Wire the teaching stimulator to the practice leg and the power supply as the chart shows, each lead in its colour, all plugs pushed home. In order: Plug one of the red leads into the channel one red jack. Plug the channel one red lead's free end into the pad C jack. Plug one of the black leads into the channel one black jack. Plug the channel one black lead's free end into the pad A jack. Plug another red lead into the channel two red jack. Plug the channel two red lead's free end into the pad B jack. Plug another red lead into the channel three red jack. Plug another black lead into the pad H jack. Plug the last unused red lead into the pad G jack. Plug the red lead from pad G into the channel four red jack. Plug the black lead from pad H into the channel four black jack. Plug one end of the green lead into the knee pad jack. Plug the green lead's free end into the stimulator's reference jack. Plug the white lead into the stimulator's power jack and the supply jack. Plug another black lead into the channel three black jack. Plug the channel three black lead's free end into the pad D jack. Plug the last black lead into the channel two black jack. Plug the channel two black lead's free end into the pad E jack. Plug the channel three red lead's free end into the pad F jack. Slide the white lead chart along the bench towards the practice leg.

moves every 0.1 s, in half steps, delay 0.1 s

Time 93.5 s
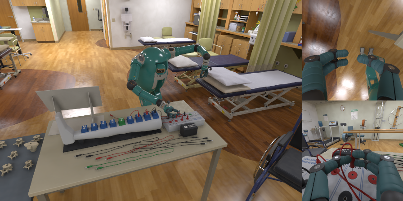C529 R555701542556502417417497444002t500489628i512507630m488509630e458665608 L644680701500600500425500433018t500518629i512483631m488483631e636616775

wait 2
R500504500
R500506500499500497500
R500510500
R501510498
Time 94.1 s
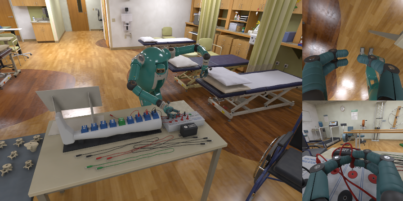C529 R555702542556501417417497444002t500489628i512507630m488509630e459666608 L644680701500600500425500433018t500518629i512483631m488483631e636616775

R503512499
R503512499
R501512498
R500508496
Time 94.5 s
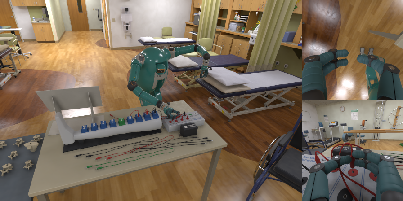C529 R556704542556501417417497444002t500489628i512507630m488509630e460667609 L644680701500600500425500433018t500518629i512483631m488483631e636616775

R502508496
R503508499
R502508501
R500510500
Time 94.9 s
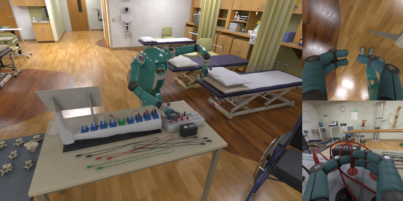C529 R556706542556501417417497444002t500489628i512507630m488509630e461668610 L644680701500600500425500433018t500518629i512483631m488483631e636616775

R500508500
hold
R500506500500500500500t500517488m500484491
hold
hold
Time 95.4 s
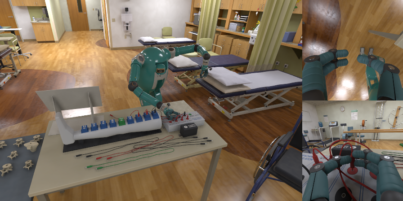C529 R556706542556500417417497444002t500489628i512507630m488509630e461669610 L644681701500600500425500433018t500518629i512483631m488483631e636616775

R500512500
R500520500
R499526502
R497528501
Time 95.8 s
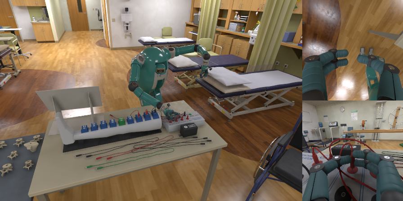C529 R556707542555499417417497445002t500489628i512508630m488509630e462670610 L644680701500600500425500433018t500518629i512483631m488483631e636616775

R500534500
R500536500
R497536501
hold
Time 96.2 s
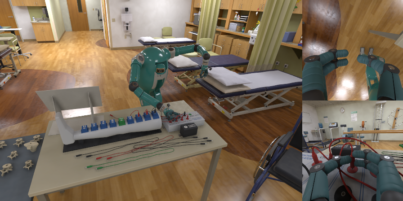C529 R556707542555499417417497445002t500489628i512508630m488509630e463670611 L644681701500600500425500433018t500518629i512483631m488483631e636616775

hold
hold
hold
R495536507
R492538509
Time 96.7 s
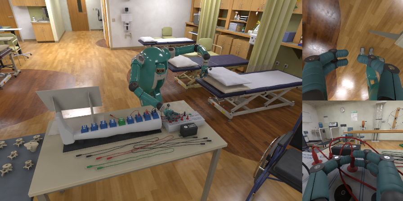C529 R556709542555500417417497445002t500489629i512508630m488509631e462671611 L644681701500600500425500433018t500518629i512483631m488483631e636617775

R492532509
R491534511500500500500
R492536509502500501500
R492540509
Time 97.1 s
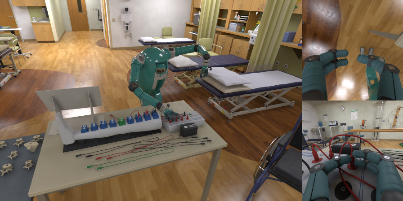C529 R555709542555501417417496445002t500489629i512507630m488509631e462670610 L644681701500600500425500433018t500518629i512483631m488483631e636616775

R492540508502500501500
hold
hold
R492534509t500516489i500487492m500486491
R492530509t500507494i500496496m500495495
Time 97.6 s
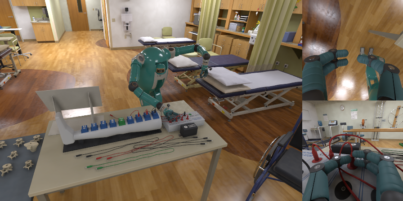C529 R555709542555502417417496445002t500489629i512507630m488509631e462670611 L644681701500600500425500433018t500518629i512483631m488483631e636616775

R492526508t500497499i500506500m500505499
R492520509t500493501i500509501m500508500 L501496498500498500500
R482510525501498498500t500492502i500510501m500508501 L509490504500488500500
R477496542502496496500t500493501i500509500m500507500 L519480511500474500500
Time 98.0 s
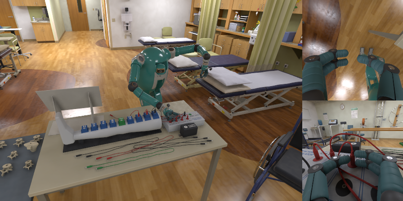C529 R554710545556504417417496444014t500484629i512515631m488515631e459669610 L645680701500600500428500431018t500518629i512483631m488483631e636616776

R495474552508484491500t500495501i500503500m500505500 L526474516500458500500
R523454552515472485500t500497500m500504500 L530474522500448500500
R548446545523462482500t500501500i500499500m500499500 L532478523502440501500
R560448542529456484500i500499500 L532480521502436501500
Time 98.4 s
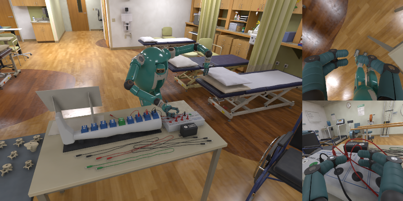C529 R557702555568506427427508433023t500479630i512518631m488520631e452665609 L650674705500600500453500412018t500518629i512483631m488483631e635614778

R557448545531454489500t500502500 L529482519500436500500
R549450552532454492500 L527484518500436500500
R541448561534454497500t500501500 L527484518502436501500
R531452568533456504500 L527484518502436501500
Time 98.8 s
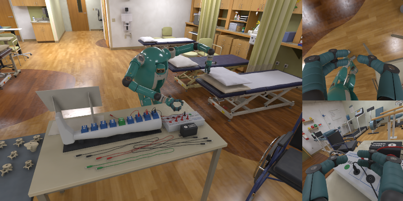C529 R569691566589514456454531417020t500481630i512518630m488518630e449656606 L657670709500600500501500400018t500518629i512483631m488483631e634613781

R519452572532456512500 L527486518500436500500
R506458577533456519500 L525486518500436500500e496488505
R490462578533460525500 L525486518500436500500
R474468578529464533500 L527486518500434500500
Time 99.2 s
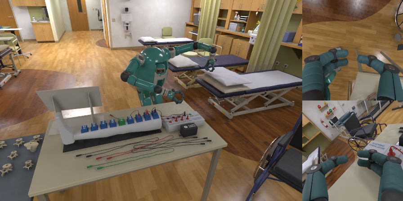C529 R572681583595531491477549416019t500482630i512517630m488518630e447642604 L662666713500600500548500412018t500518629i512483631m488483631e634611782

R458478571526470540500 L527490518502436501500
R444482563524474545500 L527486518502436501500
R428484554519480552500 L527486518500436500500
R418488543512488553500 L529486519501436498500
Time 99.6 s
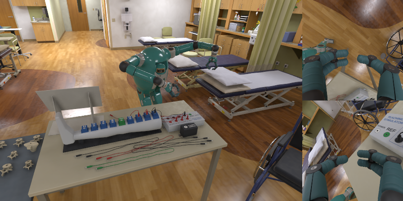C529 R561676599580557518477557421019t500482630i512517630m488518630e445620604 L669662717500600500584500446018t500518629i512483631m488483631e633610783

R411490529507494553500 L532486521503436499500
R406490520504500556500 L534488522500436500500
R404488510498504556500 L535488524500438500500
R403486503495508552500 L534488526500444500500
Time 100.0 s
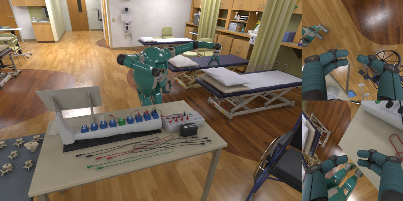C529 R540674605551583522457547423019t500482630i512517630m488518630e441607608 L676659722500600500600500492018t500518629i512483631m488483631e633609783

R403482497491514551500 L532492521500456500500
R404478491487516549500 L528496516500468500500
R412474488485516544500 L517500512502482501500
R421474487485518539500
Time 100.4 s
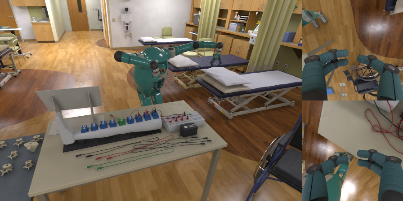C529 R518669603520597511436522427019t500482630i512517630m488518630e435601612 L682657726500600500598501522018t500518629i512483631m488483631e633609782

R435476489486516531500 L500500500501500498500
R453482493490510524500
R476492494494506513500
R495498498
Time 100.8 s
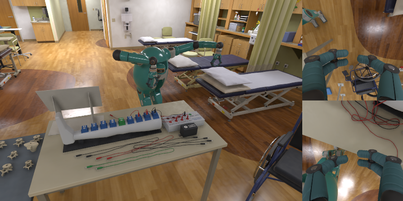C529 R505664601501600501426501433019t500482630i512517630m488518630e431600615 L682657727500600500597500523018t500518629i512483631m488483631e633609782

hold
L500502500
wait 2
B501498498
B505493491
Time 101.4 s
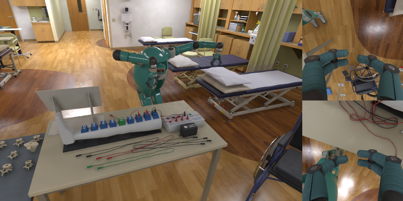C529 R504664601500600501426501433019t500482630i512517630m488518630e431599615 L682657726500600500597500523018t500518629i512483631m488483631e633609782

B510486480
B515478471
B519472464
B521468459
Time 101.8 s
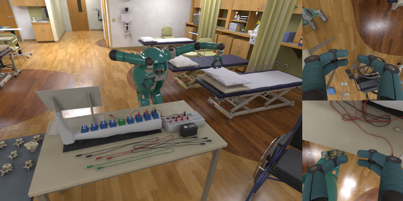C529 R494664593500600501421500438019t500482630i512517630m488518630e424599613 L680658707500600500599500516018t500518629i512483631m488483631e634609769

B521467456
B521468457
B520470460
R500500500 B517474466
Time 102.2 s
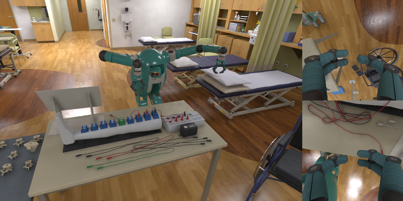C529 R471664579500600501414501449019t500482630i512517630m488518630e405599608 L671657667500600501600500503018t500518629i512483631m488483631e634609735

B513480473
B509488483
B504495492
hold
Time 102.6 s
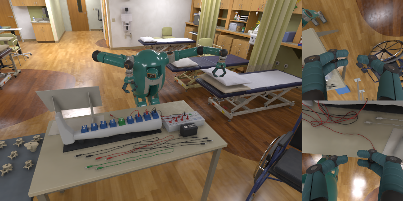C529 R458665573501600501410501455019t500482630i512517630m488518630e392599607 L663657646500600501600500496018t500518629i512483631m488483631e631609714

B500500499
B501498498
B502497496
B503496495
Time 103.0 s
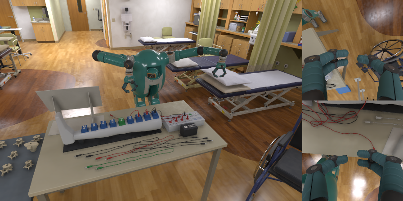C529 R458664573500600501410501456019t500482630i512517630m488518630e391599607 L663657646500600500600500495018t500518629i512483631m488483631e631609713

B504495494
B504494493
B504494492
B504494491
